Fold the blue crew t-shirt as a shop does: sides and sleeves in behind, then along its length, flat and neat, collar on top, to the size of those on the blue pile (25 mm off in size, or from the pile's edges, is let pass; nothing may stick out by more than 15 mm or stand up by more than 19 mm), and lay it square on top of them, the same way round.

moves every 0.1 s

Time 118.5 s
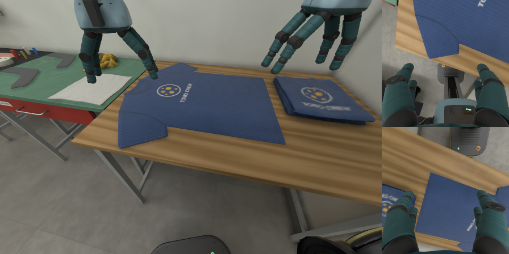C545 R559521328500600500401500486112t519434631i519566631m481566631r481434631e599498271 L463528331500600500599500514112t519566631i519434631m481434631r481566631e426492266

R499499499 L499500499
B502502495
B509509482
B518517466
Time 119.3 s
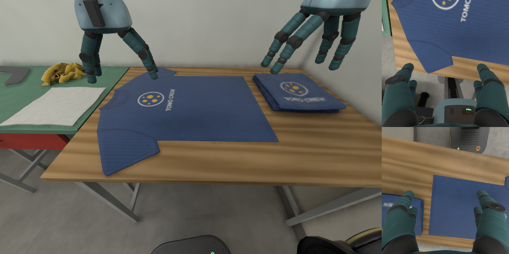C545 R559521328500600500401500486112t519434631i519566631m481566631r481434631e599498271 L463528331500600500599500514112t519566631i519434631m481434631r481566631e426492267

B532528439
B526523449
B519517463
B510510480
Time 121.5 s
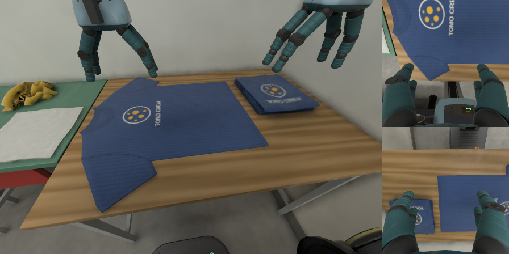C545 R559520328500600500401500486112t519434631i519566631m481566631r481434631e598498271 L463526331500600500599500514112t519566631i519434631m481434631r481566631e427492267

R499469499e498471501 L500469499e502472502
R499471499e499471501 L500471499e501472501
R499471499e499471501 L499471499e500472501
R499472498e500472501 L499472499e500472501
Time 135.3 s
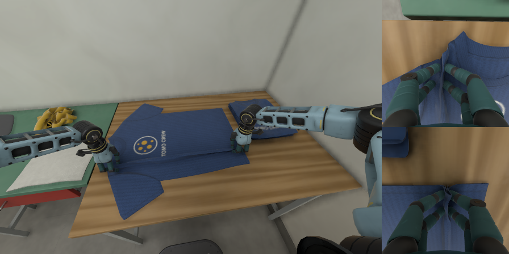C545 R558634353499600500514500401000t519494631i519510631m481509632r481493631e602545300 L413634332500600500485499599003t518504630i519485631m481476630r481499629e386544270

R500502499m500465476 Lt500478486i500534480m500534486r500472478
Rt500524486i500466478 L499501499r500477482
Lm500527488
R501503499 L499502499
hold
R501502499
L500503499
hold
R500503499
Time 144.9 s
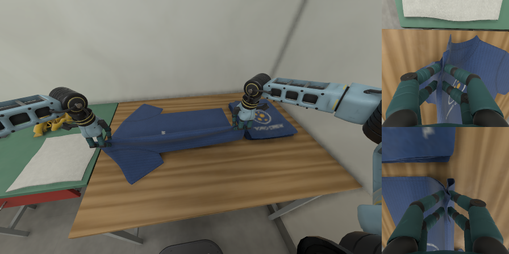C545 R557606366499599511514512402000t519494631i519510631m481509632r481493631e601536298 L411606344498599512486488598002t518504630i519485630m481479629r481497627e386534267

R499478510503500501500 L498478510
R499478511503500501500 L498478510503501500500
R499478511503500501500 L498478510503501500500
R498478511503500500500 L499478510503500501500
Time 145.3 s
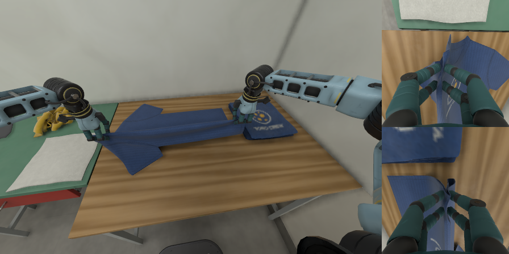C545 R557600370498599514513515402000t519494631i519510631m481509632r481493631e600533299 L410599348498599515487485598002t518504630i519485630m481479629r481497627e387533268

R498477511503500500500 L498477511503500501500
R499477510503500500500 L498477511503500501500
R499478510503500500500 L498477511503500500500
R499478510503500500500 L498478510503500500500
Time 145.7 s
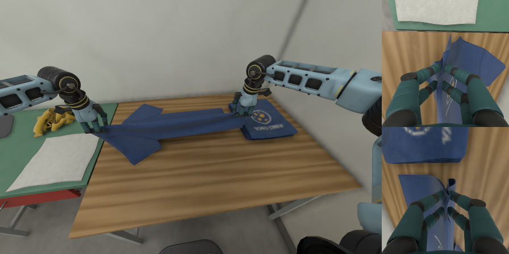C545 R556593374498598517513517402000t519494631i519510631m481509632r481493631e598532299 L410592352497598518486482597002t518504630i519485630m481479629r481497627e388531269

R498478510503499500500 L499478510503500500500
R499478510503500500500 L499478510503500501500
R499479510503500500500 L499479510503500501500
R499480510503500500500 L498479509503500501500
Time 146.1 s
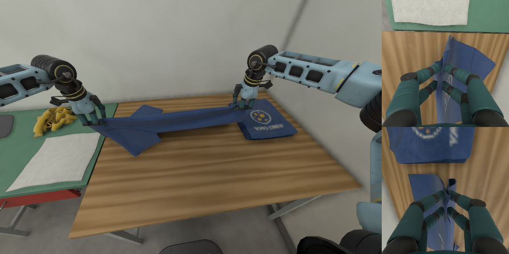C545 R556586377498598520514520403000t519494631i519510631m481509632r481493631e596530300 L409586355497598520486479597002t518504630i519485630m481479629r481497627e390529270

R499480509503500500500 L498481509503500500500
R499481508 L498481508503500500500
R499482508503500501500 L499482508503500500500
R499483507 L499483507503500501500
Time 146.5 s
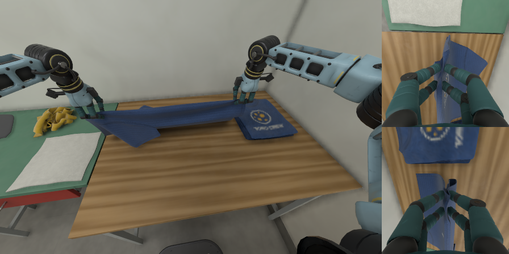C545 R555580381497597522514523404000t519494631i519510631m481509632r481493631e594528301 L409580359497597523486477596002t518504630i519485630m481480629r481497627e391527271

R499484507 L499484506
R499485506502500500500 L499485506502500501500
R499487506502500500500 L499486505
R499488505 L499488505502500500500
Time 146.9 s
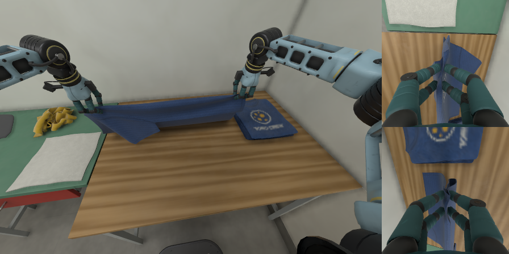C545 R555576383497597524514525404000t519494631i519510631m481509632r481493631e592527302 L408575361496597525486475596002t518504630i519485630m481480629r481497627e393526272

L500491503
R500495501501500500500
hold
hold
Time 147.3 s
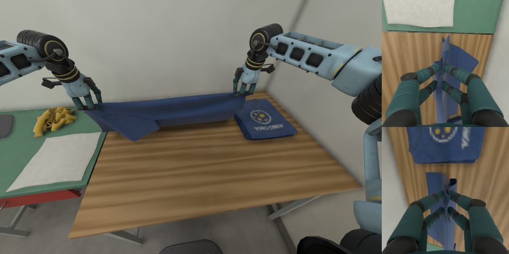C545 R555574384497597525514525404000t519494631i519510631m481509632r481493631e592526302 L408573362496596526486474596002t518504630i519485630m481480629r481497627e394526273

hold
R501499498
hold
hold
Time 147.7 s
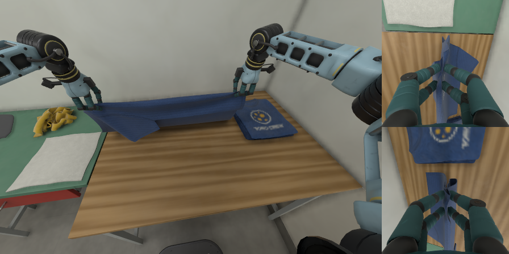C545 R555574384497597525514526404000t519494631i519510631m481509632r481493631e592526302 L408573362496596526486474595002t518504630i519485630m481480629r481497627e394526273

hold
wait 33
R500502498501500500500 L500502498
R500505497 L500505497501500500500
R501508496 L500508496
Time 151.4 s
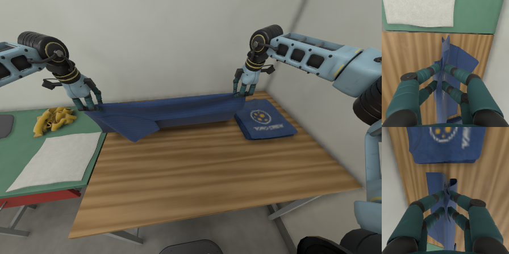C545 R555575384497596526514526404000t519494631i519510631m481509632r481493631e592527302 L408574362496596526486473595002t518504630i519485630m481480629r481497627e393526273

R502509495501500500500 L500510495502501500500
R502511494502500500500 L500511495
R502512493 L500512494
R502513491502500501500 L500513493502500500500
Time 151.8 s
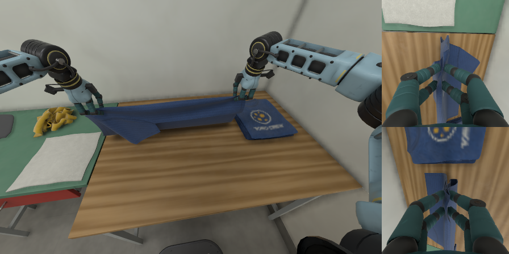C545 R555578383497596528514528405000t519494631i519510631m481509632r481493631e595528301 L409578361496596528487472595002t518504630i519485630m481480629r481497627e391527271

R502513491502500501500 L501514492
R502514489502500501500e510503494 L501515490
R502514488502500500500e509502494 L501516489502500500500e494502493
R502515487502500500500e510502493 L501516487
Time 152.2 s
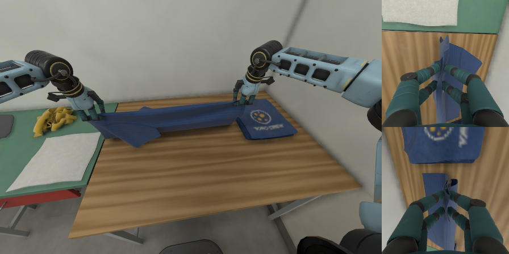C545 R556583380496595530513530406000t519494631i519510631m481509632r481493631e598529298 L409583358496595530487470594002t518504630i519485630m481480629r481497628e389528269

R502516485502500500500 L501516486502500500500
R502516484 L502516485502500500500
R503517482502500501500 L502517483502500500500
R503517481 L503517481
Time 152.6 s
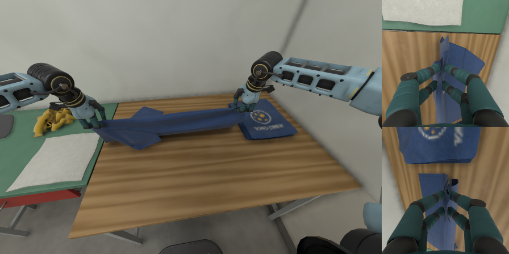C545 R556589375496595532513532406000t519494631i519510631m481509632r481493631e603530296 L409589354496595532487468594002t518504630i519485630m481480629r481497628e386530265

R503517479502500501500 L503517479502500500500
R503516478 L503517478
R504516477502500500500 L503516477502501500500
R504515477 L503516476
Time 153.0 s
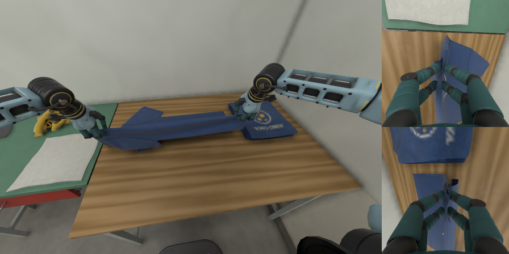C545 R557594369495594534513534407000t519494631i519510631m481509632r481493631e608533292 L410594347495594534487466593002t518504630i519485630m481480629r481497628e382532260

R504515476502500500500 L503515475502500500500
R503515475 L504515475
R503514475 L503514475502500500500
R503513476501500500500 L503513475
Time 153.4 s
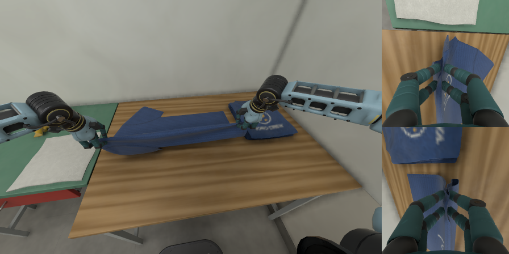C545 R558599361495593535513536408000t519494631i519510631m481509632r481493631e612536287 L411599340495593536487464592002t518504630i519485630m481480629r481497628e379535254

R504512477 L503512476
R503512477501500500500 L503511477501500500500
R503511478501500500500 L503510478
R503510480 L503510479501500501500
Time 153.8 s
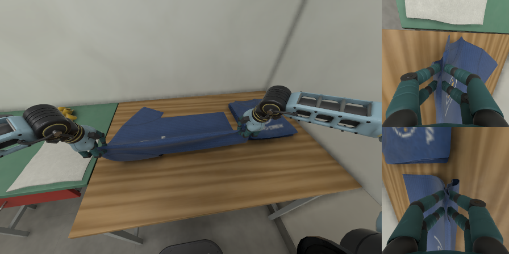C545 R559603355495593537513537408000t519494631i519510631m481509632r481493631e616538283 L412603333495593537487463592002t518504630i519485630m481480629r481497628e376538249

R503509482501500500500 L503508481
R502506487 L502505486
hold
hold
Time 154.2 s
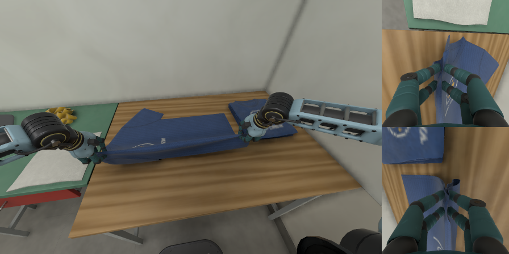C545 R560605351495593537513538408000t519494631i519510631m481509632r481493631e618540280 L413605329494593537487462592002t518504630i519485630m481480629r481497628e375540245

L500500499
hold
hold
hold
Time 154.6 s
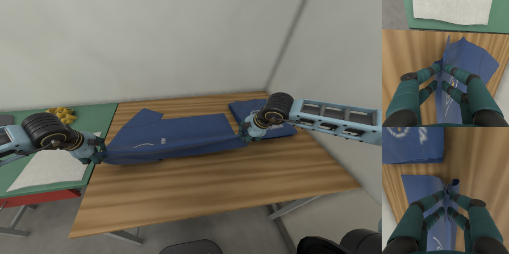C545 R560605351495593537513538408000t519494631i519510631m481509632r481493631e618540280 L413605329494593537487463592002t518504630i519485630m481480629r481497628e375540245

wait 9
R501502497 L500502497501500500500
R501505496501500501500 L500505496
R501508494 L501508494
R501510493 L501510493501500500500
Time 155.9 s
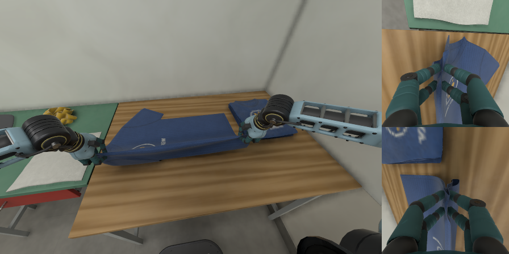C545 R560606350495592538513538408000t519494631i519510631m481509632r481493631e619541279 L413606329494593537487462592002t518504630i519485630m481480629r481497628e375540245

R501511492501500500500 L502511492
R502512491 L502512491502501500500
R502513490501499500500 L502513490
R502513489502499501500 L501514489502500500500e498511493
